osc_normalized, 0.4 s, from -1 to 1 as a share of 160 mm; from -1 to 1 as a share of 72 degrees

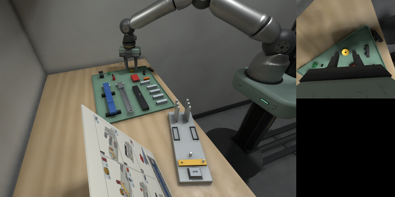R 603 -378 35, 0 0 -100, -87 50 0, 43. Camera 801 447 469, -26 -74 -62, -94 35 -2

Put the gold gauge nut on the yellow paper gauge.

[0.001, -0.003, -0.058, 0.000, 0.000, 0.000, 0.23]
